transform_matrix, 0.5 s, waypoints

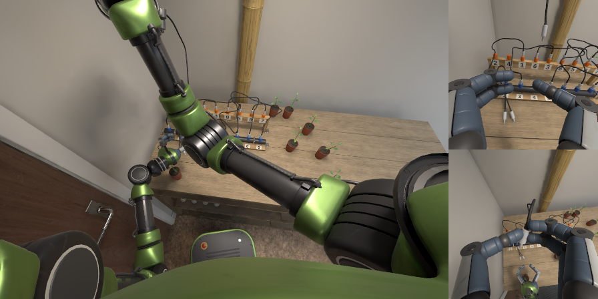R 660 118 1477, 72 -27 -64, -31 -95 5, 5, tips 0 -8 128, 12 15 130, -12 11 132. L 569 140 1077, 95 -26 -17, -27 -96 0, 27, tips 0 22 129, 12 -22 130, -12 -22 131. Base. Camera 101 -7 1709, 50 -7 -86, -13 -99 0
right matrix: 0.624 -0.313 0.716 0.660 -0.168 -0.949 -0.268 0.118 0.763 0.047 -0.644 1.477; gripper: 0.005; thumb: 0.000 -0.008 0.128; index: 0.012 0.015 0.130; middle: -0.012 0.011 0.132
left matrix: 0.165 -0.265 0.950 0.569 -0.048 -0.964 -0.261 0.140 0.985 -0.003 -0.172 1.077; gripper: 0.027; thumb: 0.000 0.022 0.129; index: 0.012 -0.022 0.130; middle: -0.012 -0.022 0.131
base: 0.000 0.000 0.000

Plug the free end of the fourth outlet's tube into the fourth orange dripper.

right matrix: 0.627 -0.312 0.714 0.660 -0.167 -0.949 -0.268 0.118 0.761 0.049 -0.647 1.478; gripper: 0.000; thumb: 0.000 -0.004 0.125; index: 0.012 0.013 0.129; middle: -0.012 0.002 0.127
left matrix: 0.168 -0.262 0.950 0.569 -0.046 -0.965 -0.258 0.140 0.985 -0.001 -0.174 1.077; gripper: 0.028; thumb: 0.000 0.022 0.130; middle: -0.012 -0.021 0.131
base: 0.000 0.000 -0.001
